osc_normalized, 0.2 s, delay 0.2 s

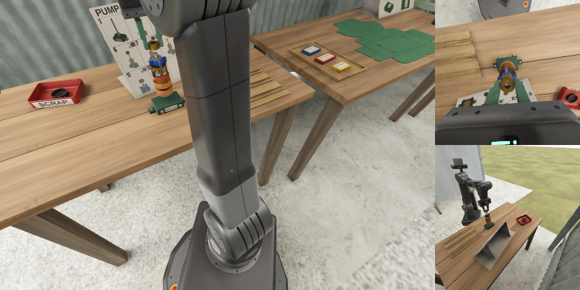R 431 308 1048, -1 0 -100, -61 79 0, 31. Base. Head 11 51. Camera -94 17 1303, 61 12 -78, 20 -98 0

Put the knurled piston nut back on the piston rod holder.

[-0.001, -0.001, -0.011, 0.000, 0.000, 0.000, 1.00, 0.000, 0.000, 0.000, 0.000, 0.000]
